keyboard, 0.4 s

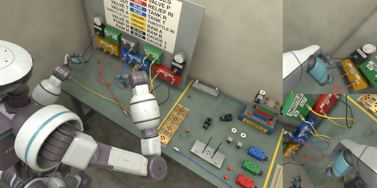R -119 1041 877, -80 36 48, 48 87 16, 16, tips 22 32 153, 23 83 155, 9 55 93. L -393 1100 1113, 66 45 60, 71 -14 -69, 37, tips 22 -29 153, 33 -87 154, 9 -87 154. Base. Camera 2067, 1 80 59, 100 -2 0

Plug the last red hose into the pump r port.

R> d1 s2 L> d18 r1 w25 k4 q8 l14
